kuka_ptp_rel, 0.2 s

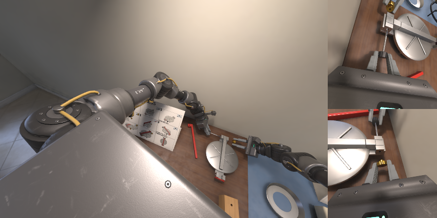R joints 69 25 -123 54 -3 38 -148, 618 -153 47, 9 75 -66, 90 22 37, 27. L joints 71 13 -119 59 -18 26 -105, 579 20 47, -3 -66 -75, -96 -19 20, 25. Torso joints 909. Base. Camera 110 47 748, 49 38 -78, 62 -79 0

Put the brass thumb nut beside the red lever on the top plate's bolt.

R: PTP_REL {A1 0.02, A2 0.08, A3 0.00, A4 0.14, A5 0.02, A6 -0.06, A7 -0.03}
R: GRIP(0.5)
L: PTP_REL {A1 -0.23, A2 -0.75, A3 0.07, A4 -1.20, A5 0.10, A6 0.88, A7 -0.09}
L: GRIP(0.0)
